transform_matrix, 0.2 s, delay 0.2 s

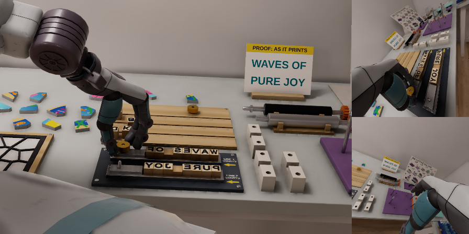R 774 -385 313, 0 0 -100, 100 0 0, 119, tips 21 -14 152, 30 130 154, 6 130 155. L 738 103 42, 0 0 -100, -92 39 0, 31, tips 22 -32 153, 34 -83 155, 9 -83 154. Camera 26 -273 502, 84 32 -45, 37 -93 5
right matrix: 0.000 1.000 0.000 0.774 1.000 0.000 0.000 -0.385 0.000 0.000 -1.000 0.313; gripper: 0.119; thumb: 0.021 -0.014 0.152; index: 0.030 0.130 0.154; middle: 0.006 0.130 0.155
left matrix: -0.386 -0.922 -0.002 0.738 -0.922 0.386 -0.001 0.103 0.002 0.002 -1.000 0.042; gripper: 0.031; thumb: 0.022 -0.032 0.153; index: 0.034 -0.083 0.155; middle: 0.009 -0.083 0.154

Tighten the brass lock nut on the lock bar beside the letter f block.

right matrix: 0.000 1.000 0.001 0.774 1.000 0.000 0.000 -0.385 0.000 0.001 -1.000 0.313
left matrix: 0.313 -0.950 0.000 0.738 -0.950 -0.313 0.001 0.102 -0.001 0.000 -1.000 0.043
